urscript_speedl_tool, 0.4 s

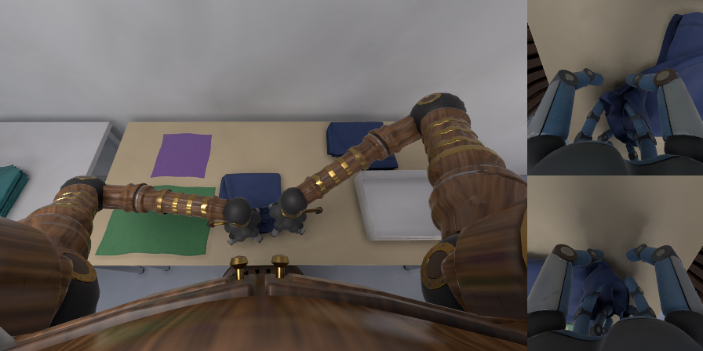R 87 866 240, 0 100 6, -64 5 -77, 63, tips 0 -41 179, 41 0 179, 0 41 179, -41 0 179. L -73 868 213, 0 100 8, -77 -5 64, 64, tips 0 42 179, 42 0 179, 0 -41 179, -42 0 179. Base. Camera 1705, 0 88 47, 100 0 0

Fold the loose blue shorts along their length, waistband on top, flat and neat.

speedl(in_tool([0.048, 0.039, -0.003, -0.11, 0.09, 0.00]), a=5) # right
rq_move(173) # right
set_thumb([0.000, 0.000, 0.000]) # right
set_index([0.000, 0.000, 0.000]) # right
set_middle([0.000, 0.000, 0.000]) # right
set_ring([0.000, 0.000, 0.000]) # right
speedl(in_tool([0.048, -0.037, -0.002, 0.10, 0.11, 0.00]), a=5) # left
rq_move(172) # left
set_thumb([0.000, 0.000, 0.000]) # left
set_index([0.000, 0.000, 0.000]) # left
set_middle([0.000, 0.000, 0.000]) # left
set_ring([0.000, 0.000, 0.000]) # left
set_base([0.000, 0.000, 0.000])
